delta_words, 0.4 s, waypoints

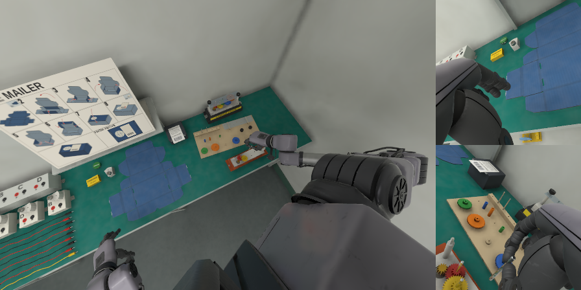R 182 756 283, -11 99 -3, -77 -7 63, 0, tips 15 37 108, 21 52 109, 5 45 63, -12 43 55, -28 40 51. L -397 723 -165, 0 100 0, 74 0 -67, 96, tips 15 12 123, 26 -105 124, 5 -106 125, -16 -106 122, -40 -102 103. Base. Camera 1728, 0 93 36, 100 0 0

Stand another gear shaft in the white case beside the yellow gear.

R right 1 down 44 near 1 tipnear 4 tipright 1t501504498i500496498m500499501r500499501l500500500 L right 0
